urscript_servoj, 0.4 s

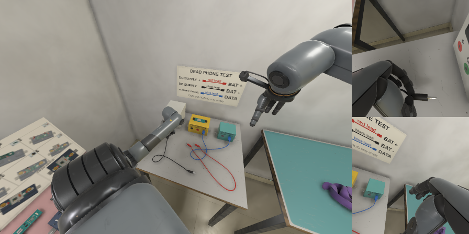R joints 101 36 -67 84 -110 88 -111, 559 88 424, 0 0 -100, 100 0 0, 96, tips 17 -13 122, 29 106 123, 6 107 125, -18 107 121. L joints 4 33 5 91 27 -101 143, 476 492 45, 44 -26 -86, 71 -49 51, 0, tips 16 -35 107, 24 -51 109, 6 -45 63, -14 -43 57. Torso joints 735. Base. Head 46 41. Camera 109 61 699, 53 55 -65, 72 -69 0
servoj([1.7637, 0.6198, -1.1763, 1.4598, -1.9241, 1.5283, -1.9395]) # right
rq_move(0) # right
set_thumb([0.017, -0.013, 0.122]) # right
set_index([0.029, 0.106, 0.123]) # right
set_middle([0.006, 0.107, 0.125]) # right
set_ring([-0.018, 0.107, 0.121]) # right
servoj([0.0640, 0.5751, 0.0945, 1.5921, 0.4771, -1.7686, 2.4992]) # left
rq_move(255) # left
set_thumb([0.016, -0.035, 0.107]) # left
set_index([0.024, -0.051, 0.109]) # left
set_middle([0.006, -0.045, 0.063]) # left
set_ring([-0.014, -0.043, 0.057]) # left
set_torso([0.735])
set_base([0.000, 0.000, 0.0000])
set_head([0.8054, 0.7080])

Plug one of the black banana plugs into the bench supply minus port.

servoj([1.7639, 0.6201, -1.1760, 1.4609, -1.9234, 1.5293, -1.9390]) # right
servoj([0.1215, 0.5712, 0.0946, 1.4966, 0.4783, -1.7367, 2.5185]) # left
set_thumb([0.018, -0.042, 0.104]) # left
set_index([0.023, -0.045, 0.105]) # left
set_ring([-0.013, -0.043, 0.057]) # left
set_base([0.000, 0.000, -0.0006])
